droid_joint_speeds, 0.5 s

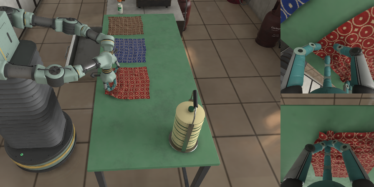R joints 77 6 -78 44 -140 106 124, 642 -78 833, 0 0 -100, 50 87 0, 0, tips 0 -6 147, 7 4 147, -6 4 147. L joints 76 9 -79 45 -139 104 3, 640 105 816, -1 0 -100, 100 0 -1, 38, tips 0 27 147, 24 -13 147, -23 -13 147. Torso joints 345. Base. Camera 771 -1046 1847, 4 67 -74, 100 -5 1

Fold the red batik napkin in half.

[0.00, 0.03, 0.00, 0.03, 0.00, 0.00, -0.01, 1.00, 0.000, -0.009, 0.004, 0.011, 0.008, 0.007, -0.013, 0.008, 0.006, 0.00, 0.00, 0.00, 0.01, 0.00, 0.00, 0.00, 0.72, 0.000, 0.000, 0.000, 0.000, 0.000, 0.000, -0.001, -0.002, -0.001, 0.000, 0.000, 0.000, 0.000]
